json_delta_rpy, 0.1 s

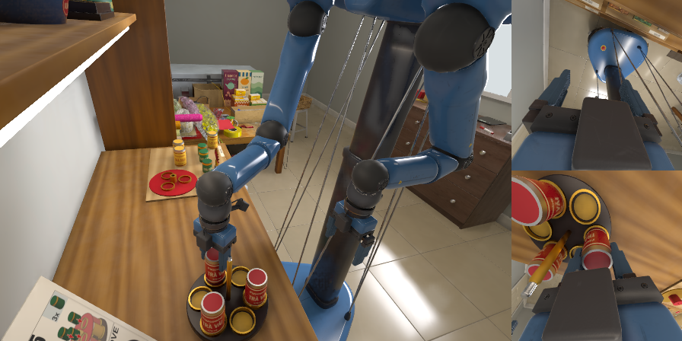R 487 98 100, 0 0 -100, 49 -87 0, 49. L 166 216 131, 0 0 -100, 0 -100 0, 94. Base. Camera 629 516 645, -42 -74 -53, -89 45 8

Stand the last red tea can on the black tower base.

{"right": {"position": {"x": -0.1, "y": 0.3, "z": -1.1}, "grip": 0.40}}
